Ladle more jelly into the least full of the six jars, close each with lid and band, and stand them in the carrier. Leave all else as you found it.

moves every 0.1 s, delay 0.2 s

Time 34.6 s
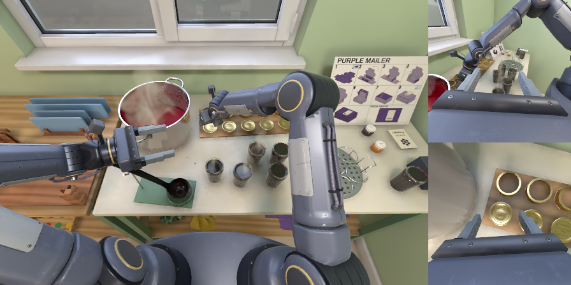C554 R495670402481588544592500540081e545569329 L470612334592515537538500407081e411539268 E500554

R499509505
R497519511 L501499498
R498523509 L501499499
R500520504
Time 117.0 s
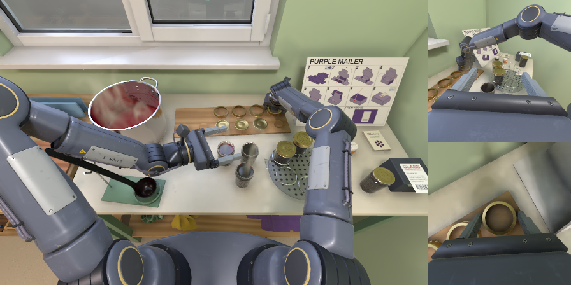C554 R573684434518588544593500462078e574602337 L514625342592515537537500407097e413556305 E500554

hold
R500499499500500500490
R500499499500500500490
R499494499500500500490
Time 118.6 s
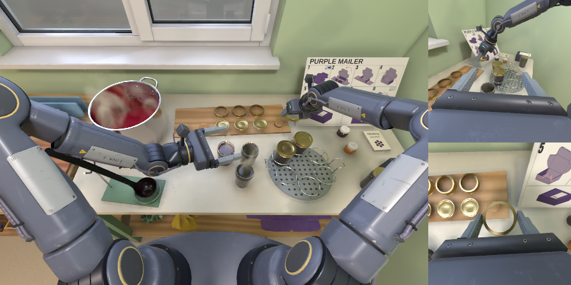C554 R581656399494588547599500514073e604568305 L514625342592515537537500407097e413556305 E500554

R524486446499478500500
R527489445499478500500
R530492445500478501500
R532495447500479501500
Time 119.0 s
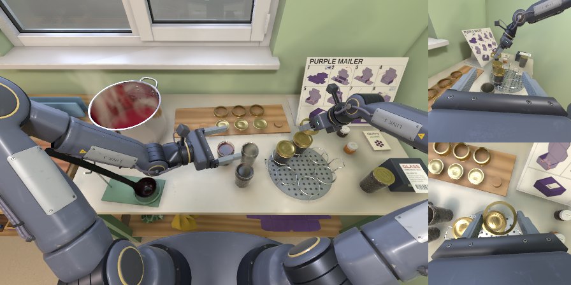C554 R591649377480588543590499543073e616565281 L514625343592515537537500407097e413556305 E500554

R535498448500479501500
R537501451500478500500e511517464
R541503451500478500500e510519470
R544505455500478500500e510522478
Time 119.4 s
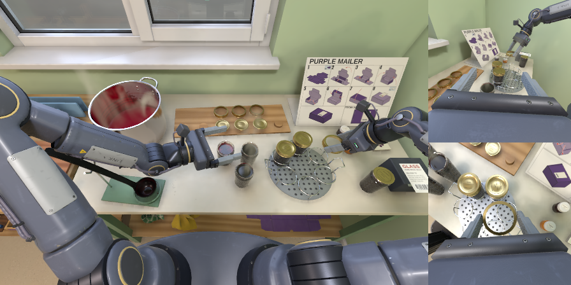C554 R603647357469588536575500566073e624569260 L514625343592515537537500407097e413556305 E500554

R547508461500479501500
R551510469499479501500
R554510480499479500500
R551508495500480499500
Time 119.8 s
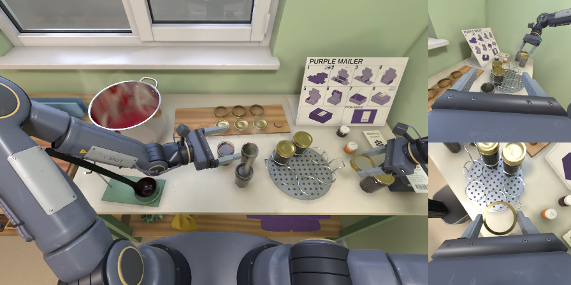C554 R624649336458588523547500588073e628579250 L514625343592515537537500407097e413556306 E500554

R541505510500483499500
R526502514500488500500
R511500507
hold
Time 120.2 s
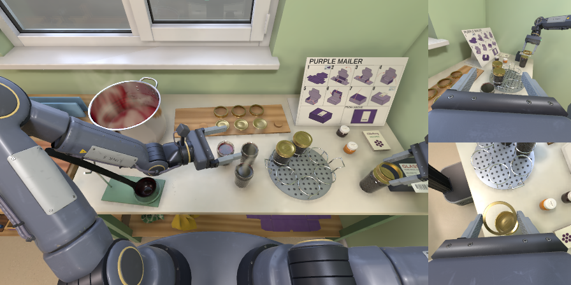C554 R645652334453588510520500598073e632591261 L514625343592515537538500407097e412556306 E500554

R499499499
hold
R499499500
R499500499
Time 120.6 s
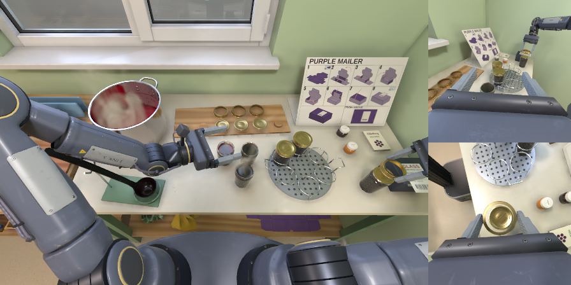C554 R648653336452588508515500599073e633594266 L514625343592515537538500407097e412556305 E500554

R499507499
R499514499
R499515499
R499515499500500499500
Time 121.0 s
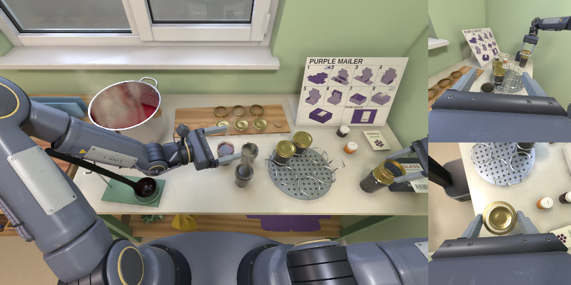C554 R648653336452588508515500599073e633594266 L514625343592515537537500407097e412556305 E500554

R499517499
R499519499
R499512499
R499504499
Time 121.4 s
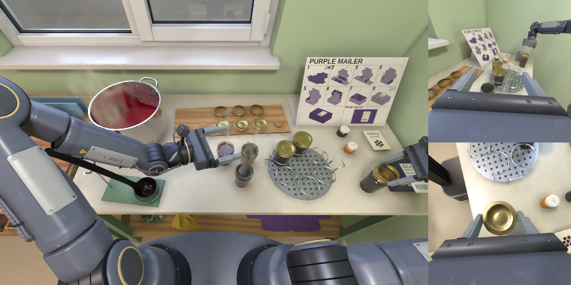C554 R647660336453588507515500599073e633598266 L514625343592515537537500407097e412556305 E500554

hold
hold
R499504499500500500513
hold
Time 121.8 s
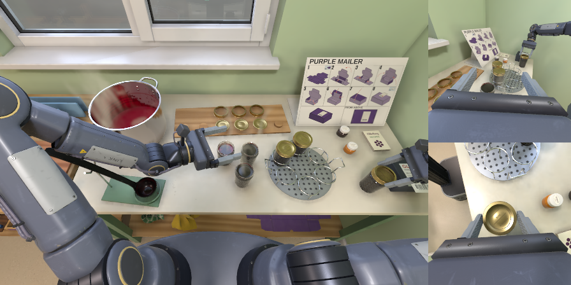C554 R648664336453588507515500599073e634599267 L514625343592515537538500407097e413556306 E500554

hold
hold
hold
hold
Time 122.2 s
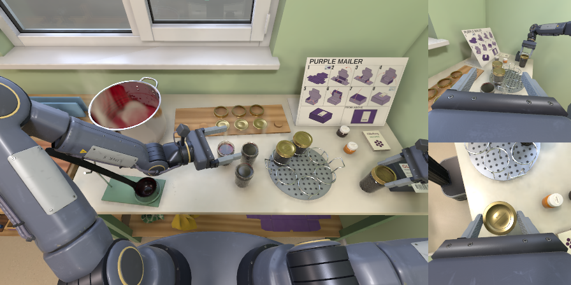C554 R648664336453588507515500599073e634599267 L514625343592515537537500407097e413556306 E500554

R499497499500498499500
R499496499500492493500
R499496499499485487500
R499498499500481483500
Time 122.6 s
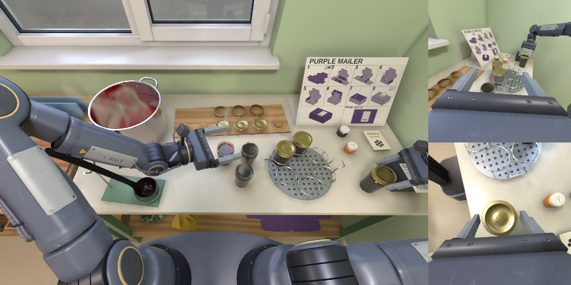C554 R647665336453588507514500599086e634600267 L514625343592515537537500407097e412556305 E500554

R500501498501479482500
R501502498502478482500
R501502499503478482500
R501502500504479483500
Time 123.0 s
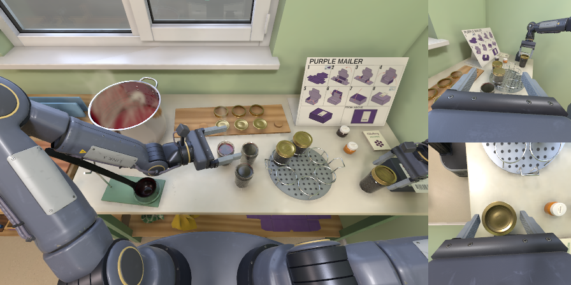C554 R648665336474596497488500599086e632593267 L514625343592515537538500407097e412556305 E500554

R501501499505484487500
R500500499503491493500
R499499500501497498500
R499499500
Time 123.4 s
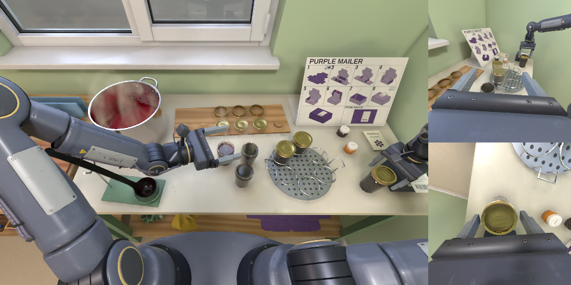C554 R649666336498600499459500591086e631586263 L514625343592515537537500407097e413556305 E500554

hold
R500498499500500500460
R500498499500500500460
R499499499500500500460
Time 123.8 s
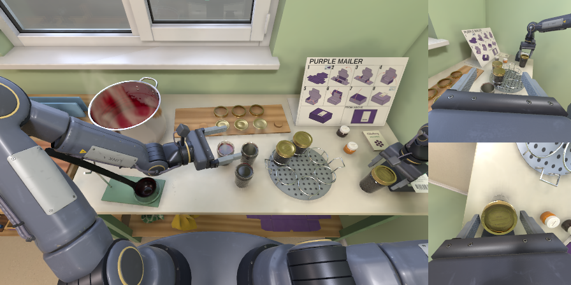C554 R648666336500600500457500590086e631586263 L514625343592515537537500407097e413556305 E500554

hold
hold
R499499499501500500460
R499499499500500500490
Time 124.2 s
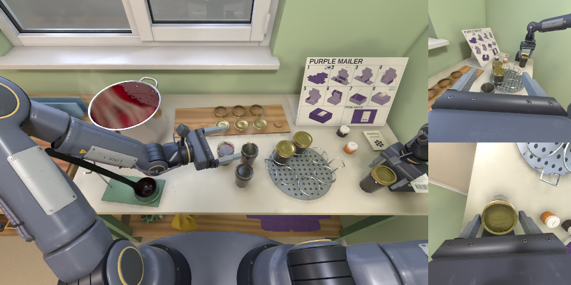C554 R649666336500600499457500590080e631586263 L514625343592515537537500407097e413556305 E500554

R499502499500500500490
R499505499500504499490
R499506499500521499500
R499506499500540500500
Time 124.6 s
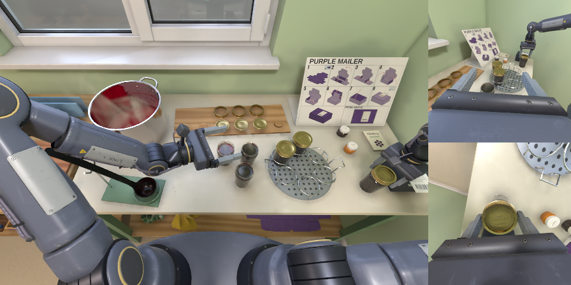C554 R649666336500600500457500590073e631586263 L514625343592515537537500407097e413556305 E500554

R499506499500550500500
R499506499500552499500
R499506499500552499500
R499506499500552499500
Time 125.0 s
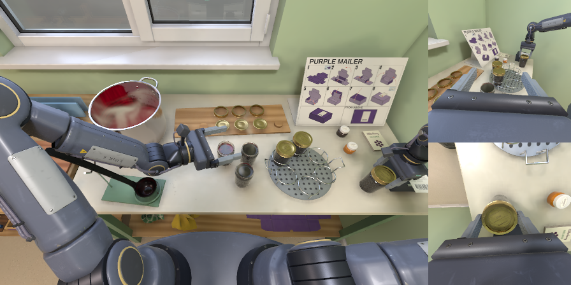C554 R649666336500600500503500600073e630584264 L514625343592515537537500407097e413556306 E500554

R499506499500552499500
R499506500500551500500
R499506500500552500500
R499506500500552499500
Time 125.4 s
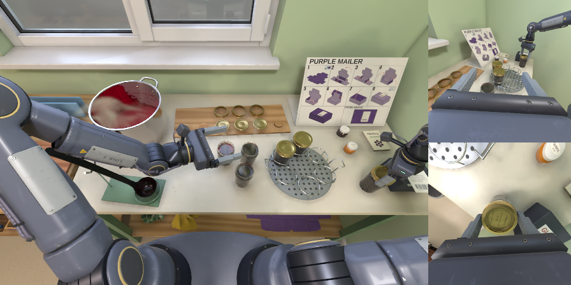C554 R649667336500600500571500571073e628579266 L514625343592515537538500407097e413556306 E500554

R500506500500552499500
R500506499500551500500
R500506499500552500500e498497506
R500506499500551499500
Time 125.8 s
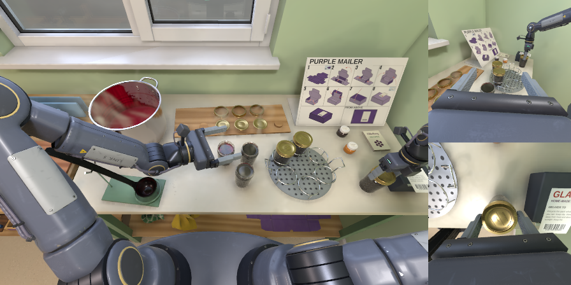C554 R649667336500600500599500512073e626576269 L514625343592515537538500407097e413556306 E500554

R501506499500550500500
R501505499499546500500
R501500498499529500500
R500494497
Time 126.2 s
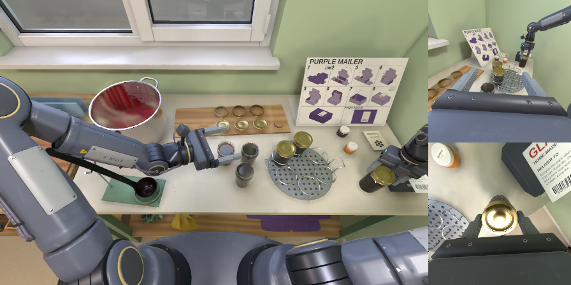C554 R649667336500600501575500434073e625573271 L514625343592515537538500407097e413556306 E500554

R500488497499501500500
R498482500500496499500
R489478502501487499500
R477472503501477500500
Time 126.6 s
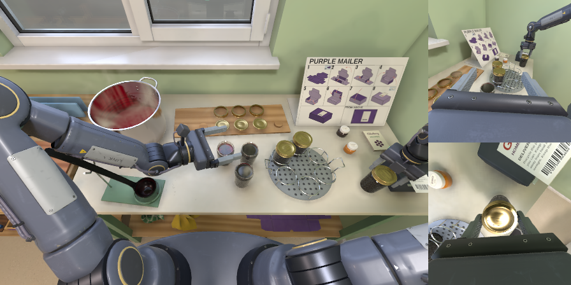C554 R648665335500600499557500418073e622570271 L514625343592515537538500407097e412556305 E500554

R463467504500467500500
R453464507500460500500
R448465508500456500500
R444465509500454501500e488485496
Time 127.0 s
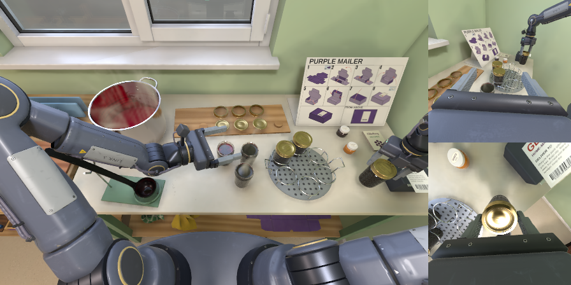C554 R640655337500600500580500440073e618563269 L514625343592515537537500407097e412556305 E500554

R444468508500455501500
R443469508500454500500
R443470509500454500500
R442471509500454500500
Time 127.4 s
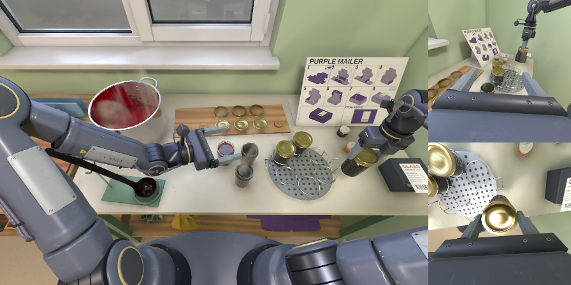C554 R617641341500600500600500503073e613556267 L514625343592515537537500407097e413556305 E500554

R440471508500453501500
R440472508500453501500
R441474508500454500500e502508524
R440475508500454500500
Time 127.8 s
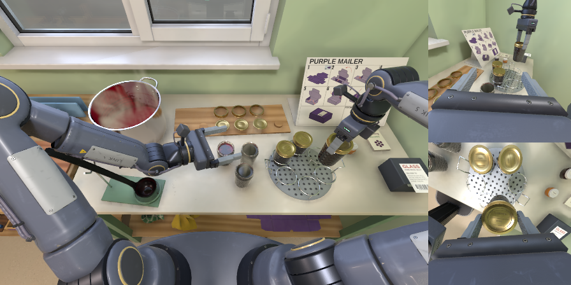C554 R592629344500600500575500566073e609552270 L514625343592515537537500407097e413556305 E500554

R440476507500454501500
R439478506500454501500
R438480505500455500500
R438482504500455500500
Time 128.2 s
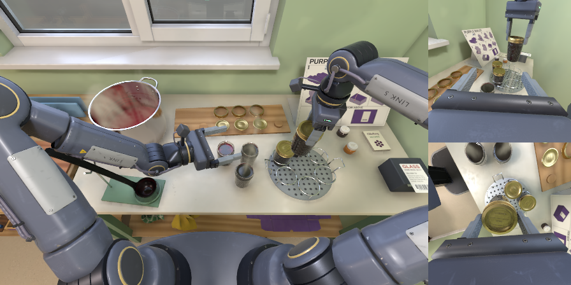C554 R567619347500600500515500599073e609556282 L514625343592515537538500407097e413556305 E500554

R436486501500453501500
R437492498500455501500
R439500491500455501500
R441506484500455500500e470517539
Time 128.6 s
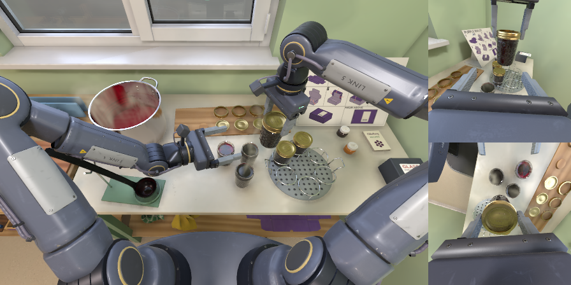C554 R540612349500600499448501585073e601561301 L514625343592515537538500407097e413556305 E500554

R451507482501462500500
R461504483500470501500
R479501490500483501500
R493499496
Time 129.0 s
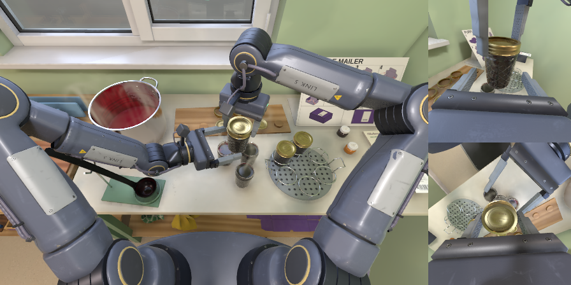C554 R515614343501600500407501537073e588567317 L514625342592515537538500407097e413556305 E500554

hold
hold
hold
hold
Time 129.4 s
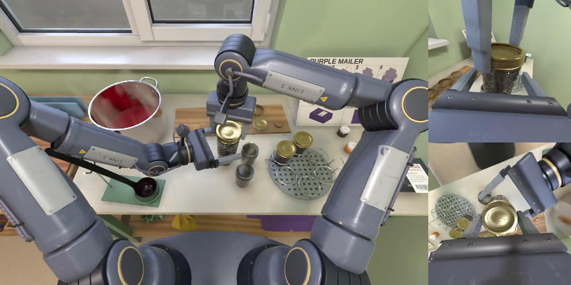C554 R510614341500600500403500523073e584568320 L514625342592515537537500407097e413556305 E500554

hold
hold
hold
hold
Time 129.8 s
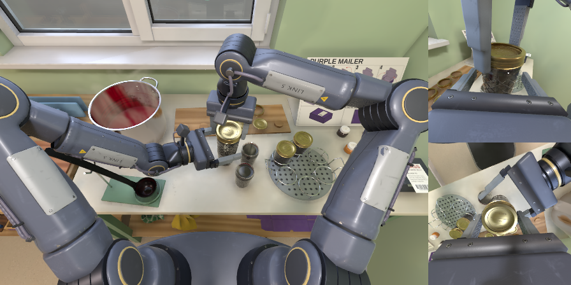C554 R510614341500600500403500523073e584568320 L514625343592515537537500407097e413556305 E500554

hold
L500499499500500500460
L500499499500500500460
L500500499500500500460
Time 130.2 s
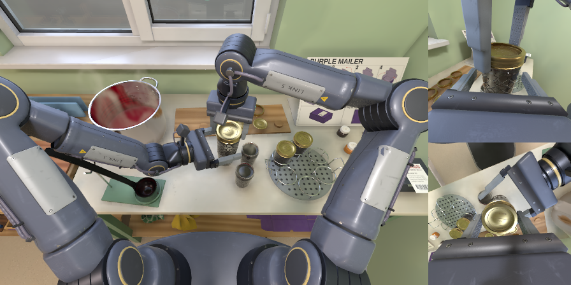C554 R510614341500600500403500523073e584568320 L514625343592515537537500407097e413556305 E500554

L500500499500500500460
L500499499500500500460
L501499498500500500460
R500498499500504500500 L501499498500500500490
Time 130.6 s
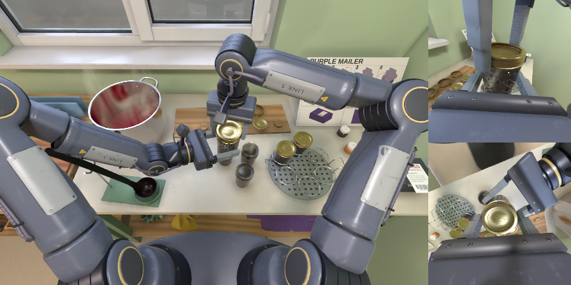C554 R510614341500600500403500523073e584568320 L514625343592515537538500407064e413556305 E500554

R500499499500521500500 L501499498500500500490
R500499499500538500500 L500499499501500500490
R500498499500546500500
R500498499500548500500e497486490
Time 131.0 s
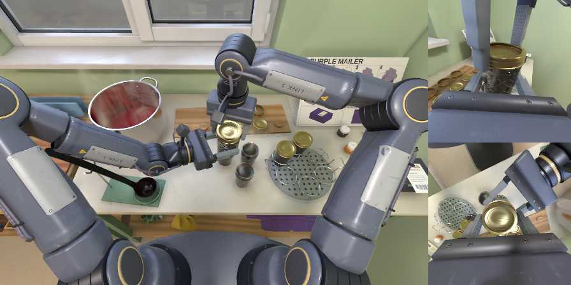C554 R510614341500600500406500535073e584566319 L514625343592515537538500407064e413556305 E500554

R500498499500548500500
R500499499500547500500
R499499499500547500500
R500498499500546500500
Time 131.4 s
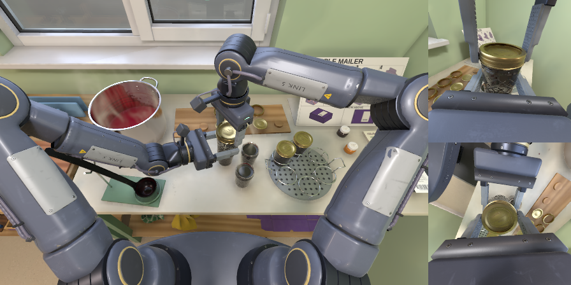C554 R510615341500600500450500587073e583560314 L514625343592515537537500407064e413556305 E500554

R500498499500547500500 L501499498
R500498499500548500500
R500498499500547500500e494490493
R499498499500547500500
